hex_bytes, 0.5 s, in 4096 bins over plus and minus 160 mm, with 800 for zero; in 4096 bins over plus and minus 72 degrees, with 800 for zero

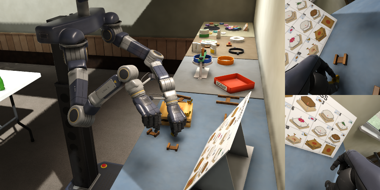R 10 610 959, 0 100 0, 66 1 -75, 17, tips 14 25 124, 15 70 126, 7 44 74, -10 40 66, -22 39 60. L 119 770 1154, 0 100 0, -34 0 94, 4, tips 15 -33 124, 16 -60 126, 6 -44 69, -10 -40 62, -21 -40 55. Base. Camera 1658, -2 44 90, 100 5 0

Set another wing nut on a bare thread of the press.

800800800800800800D28800800800800800800800800800800800800800800800864BA548880080C5F6FFF8097CB7F280C8317EA8027FC7C08027F37CF7FA7F47E3800800800
